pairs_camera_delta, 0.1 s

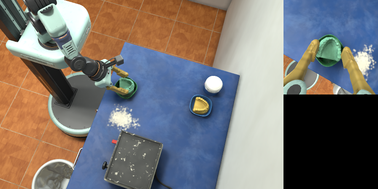R -67 -42 992, 59 27 76, 2 94 -35, 51. Camera 978, 1 -35 -94

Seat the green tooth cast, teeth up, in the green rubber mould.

position x=+1 y=+5 z=+13 rotation rx=-0.1 ry=+0.0 rz=+0.0 grip=-9
